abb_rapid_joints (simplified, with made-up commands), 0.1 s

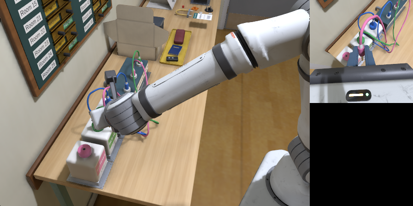R joints -40 17 108 -62 50 -74, 578 235 290, 67 -31 -67, -43 -90 -1, 14. Torso joints 484. Camera 173 573 825, 42 -59 -69, -81 -59 1
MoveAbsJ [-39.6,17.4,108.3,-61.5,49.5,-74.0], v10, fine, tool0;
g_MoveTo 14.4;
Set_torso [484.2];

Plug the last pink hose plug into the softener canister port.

MoveAbsJ [-43.3,24.9,104.8,-75.7,53.9,-60.7], v600, fine, tool0;
g_MoveTo 0.4;
